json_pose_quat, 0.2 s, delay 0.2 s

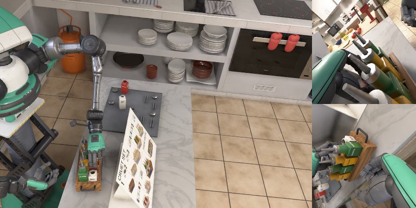R 323 -194 139, -2 100 -7, 68 -4 -74, 30, tips 15 24 125, 21 70 125, 4 69 125, -12 70 122, -28 72 109. L 462 -76 104, 19 -30 -94, -41 84 -35, 29, tips 15 -23 124, 24 -67 125, 6 -67 125, -10 -43 56, -22 -42 51. Base. Camera 917 -818 1232, -19 73 -66, 94 32 9
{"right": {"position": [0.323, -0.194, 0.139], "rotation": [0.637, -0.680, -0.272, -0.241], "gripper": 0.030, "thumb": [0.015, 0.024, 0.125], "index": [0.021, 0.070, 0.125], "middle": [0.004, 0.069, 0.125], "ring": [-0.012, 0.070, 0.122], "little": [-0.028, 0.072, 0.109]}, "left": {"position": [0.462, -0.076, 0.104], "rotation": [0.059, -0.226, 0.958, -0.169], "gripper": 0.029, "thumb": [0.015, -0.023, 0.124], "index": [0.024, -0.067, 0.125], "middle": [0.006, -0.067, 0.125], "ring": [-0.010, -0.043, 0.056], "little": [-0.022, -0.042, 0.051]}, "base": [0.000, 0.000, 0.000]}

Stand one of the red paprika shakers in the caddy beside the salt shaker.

{"right": {"thumb": [0.015, 0.024, 0.124], "little": [-0.028, 0.071, 0.109]}, "left": {"position": [0.462, -0.077, 0.097], "rotation": [0.059, -0.226, 0.957, -0.170], "gripper": 0.014, "thumb": [0.017, -0.044, 0.119], "index": [0.023, -0.057, 0.122], "middle": [0.006, -0.056, 0.121], "ring": [-0.011, -0.043, 0.055], "little": [-0.021, -0.041, 0.052]}}
